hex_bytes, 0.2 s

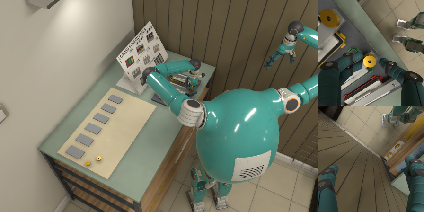R 666 1109 1167, 0 100 0, -97 0 -23, 126, tips 0 -75 146, 12 74 147, -12 74 147. L 210 1404 1225, 0 100 1, 33 1 -94, 32, tips 0 25 145, 12 -24 147, -12 -25 147. Base. Camera 2262, 0 79 62, 100 0 0

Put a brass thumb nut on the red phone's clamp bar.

8008008008008008000008008008008008008008008008007F57FF780800800800BE980080080080080080080080C807800800800
